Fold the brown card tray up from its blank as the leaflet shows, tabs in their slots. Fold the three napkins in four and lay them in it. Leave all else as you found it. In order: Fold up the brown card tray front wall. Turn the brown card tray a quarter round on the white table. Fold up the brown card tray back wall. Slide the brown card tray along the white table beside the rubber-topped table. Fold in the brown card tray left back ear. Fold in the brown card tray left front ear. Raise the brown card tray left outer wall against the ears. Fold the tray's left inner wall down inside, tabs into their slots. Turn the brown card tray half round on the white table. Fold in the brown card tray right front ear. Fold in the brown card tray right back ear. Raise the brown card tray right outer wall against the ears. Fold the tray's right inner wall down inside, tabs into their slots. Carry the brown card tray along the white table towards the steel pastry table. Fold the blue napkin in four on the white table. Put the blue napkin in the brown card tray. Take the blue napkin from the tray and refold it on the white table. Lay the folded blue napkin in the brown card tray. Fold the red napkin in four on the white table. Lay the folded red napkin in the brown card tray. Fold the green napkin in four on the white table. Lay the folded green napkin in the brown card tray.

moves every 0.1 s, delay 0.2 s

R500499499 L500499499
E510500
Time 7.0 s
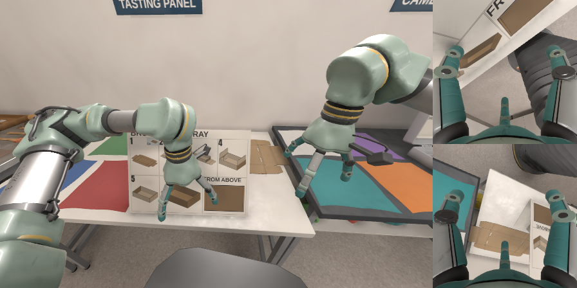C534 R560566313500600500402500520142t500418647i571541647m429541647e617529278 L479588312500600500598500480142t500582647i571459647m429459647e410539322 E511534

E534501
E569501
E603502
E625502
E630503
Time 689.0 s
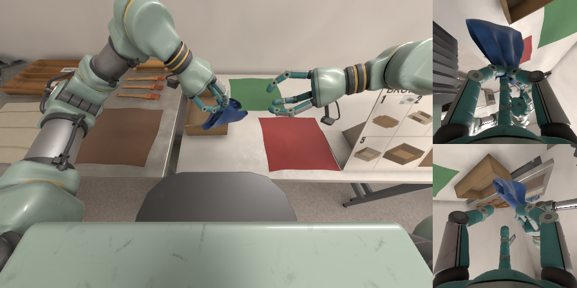C557 R541566329420554526441435452045t500469647i526515647m473515647e639535265 L504570329557582506488502599002t500510646i509498645m493495647e411560319 E500557

R494504499497502500500t500501500i499499500m501500500
R489509499494504501500t500505498i494497498m505497498
R484514499492505502500t500503500i497498500m503498500
R482515500492506503500t500504499i495497499m504498499
R482515500492506503500t500508498i491495497m509495497
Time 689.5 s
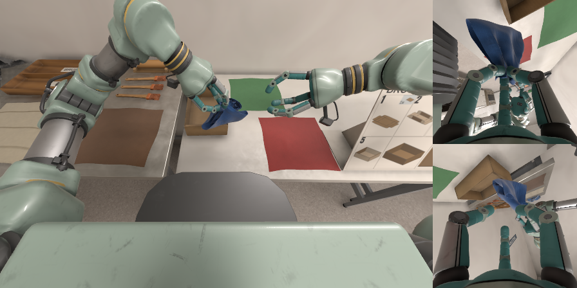C557 R540567329420554526441434455042t500471647i525514647m474515646e638535266 L503570329557582506488502599002t500510646i509498645m493495647e411560319 E500557

R482515500491506502500t500500501i501501500m500500501
R483514500491506502500t500498501i503502501
R483514500492506502500
R484512501t500498500
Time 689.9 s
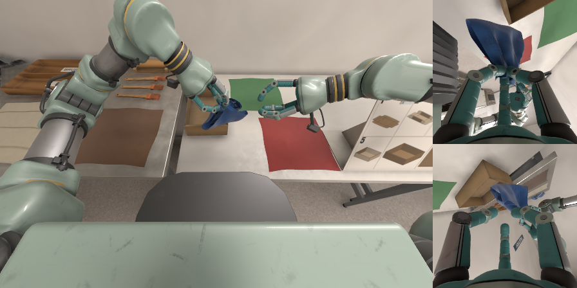C557 R535573330420554526440428465028t500477645i518511645m481511645e636535270 L504570329557582506488502599002t500510646i509498645m493495647e411560319 E500557

R485511501497502501500
R485509502
R486509502
R486508502e489494517
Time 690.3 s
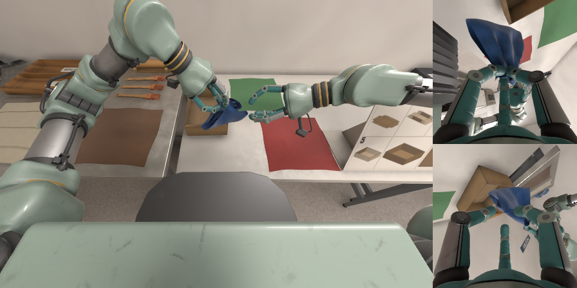C557 R530577330420554526440424474037t500473646i523513646m477513647e634534275 L504570329557582506488502599002t500510646i509498645m493495647e411560319 E500557

R487507502e489494516
R490504501e492495512
hold
hold
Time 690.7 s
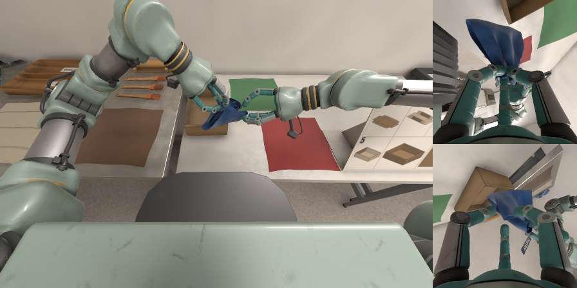C557 R525581331420554525440424474037t500473646i523513646m477513647e631533280 L504570329557582506488502599002t500510646i509498645m493495647e411560319 E500557

hold
R497498497t500504500i497498500m503498500
R495498497t500502499i497498499m504498498
R495498497t500507498i492495497m510495496
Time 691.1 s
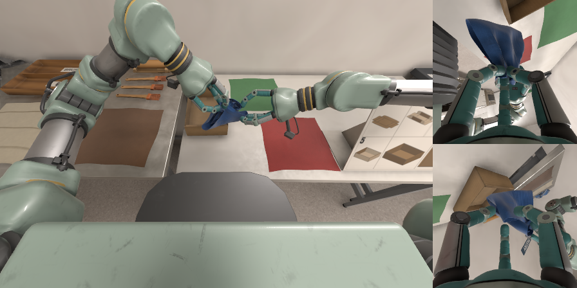C557 R524581332420554525440424474037t500473646i523513646m477513647e630532282 L504570329557582506488502599002t500510646i509498645m493495647e411560319 E500557

Rt500501500i498499500m503499499
Rt500505499i494497498m506496498
Rt500499501i501501501m498501501
Rt500504499i494497498m505497499
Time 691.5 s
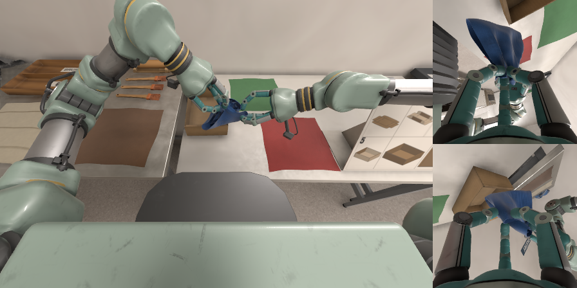C557 R523581331420554525440424474023t500479645i516510645m484509644e629532282 L504570329557582506488502599002t500510646i509498645m493495647e411560319 E500557

Rt500508497i490494496m509494496
Rt500506498i492495497m507496497
Rt500502500i498498500m503499500
Ri502501502m498501502
Rt500500501i501501501m499500501
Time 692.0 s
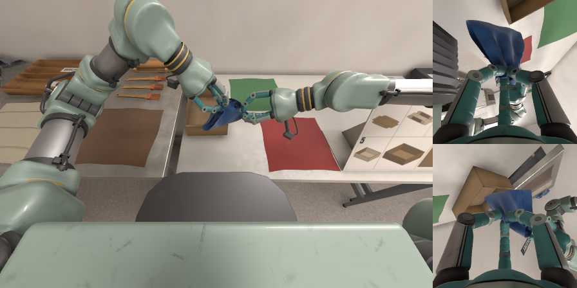C557 R523581331420554525440424474008t500485643i509505642m491505642e629532282 L504570329557582506488502599002t500510646i509498645m493495647e411560319 E500557

Rt500506498i494497497m506496497
Rt500500502i502501503m498501503
Rt500500503i502501504m498501504
Rt500500502i502501503m499501503
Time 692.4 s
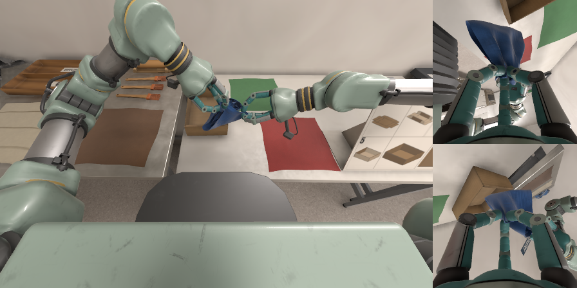C557 R523581331420554525440424474006t500487644i509505643m492504643e629532282 L504570329557582506488502599002t500510646i509498645m493495647e411560319 E500557

Rt500504501i498499501m502499501
Rt500505500i496498500m504498500
Rt500505500i496498500m504498500
Rt500505500i495498500m504498500
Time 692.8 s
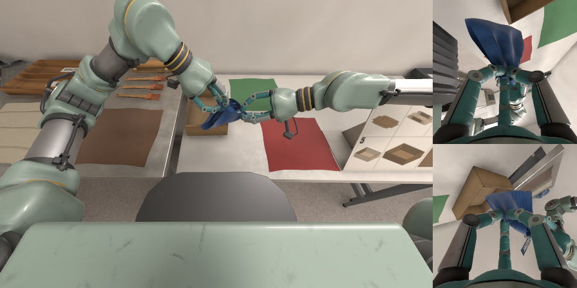C557 R523581331420554525440424474008t500488647i510506647m490505646e629532282 L504570329557582506488502599002t500510646i509498645m493495647e411560319 E500557

Rt500506500i495497500m505497500
Rt500506499i494497499m506497499
Rt500507499i493496499m507496499
Rt500505498i494496497m506497497
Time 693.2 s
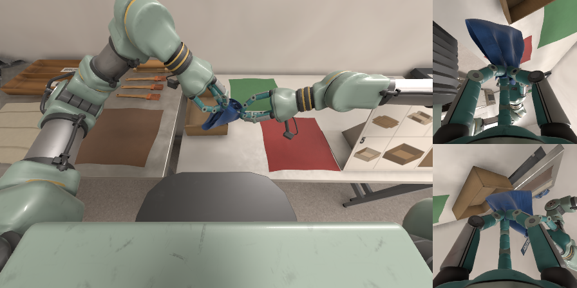C557 R523581331420554525440424474003t500491648i508505648m491505648e629532282 L504570329557582506488502599002t500510646i509498645m493495647e411560319 E500557

Rt500511494i487492492m513493492
Rt500517491i480488487m520489487
Rt500519490i478487485m523487485
hold
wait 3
